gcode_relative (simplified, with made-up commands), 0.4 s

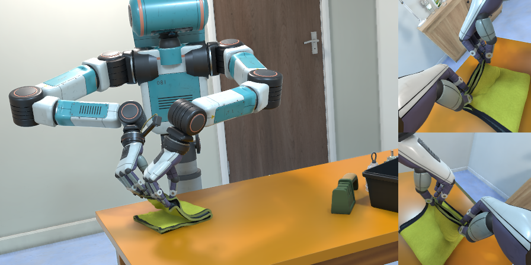R 506 -88 73, 13 42 -90, 78 -61 -17, 0, tips 15 41 123, 21 55 121, 4 49 124, -13 48 120, -28 50 106. L 593 -34 74, -8 17 -98, -5 98 18, 0, tips 17 -38 123, 22 -53 121, 5 -52 125, -13 -48 119, -27 -50 106. Camera 1951 49 507, -98 1 -20, 3 99 -10

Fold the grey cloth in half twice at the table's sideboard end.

T1 G91 G1 X-8.4 Y12.4 Z16.1
T2 G91 G1 X-8.5 Y12.4 Z17.4
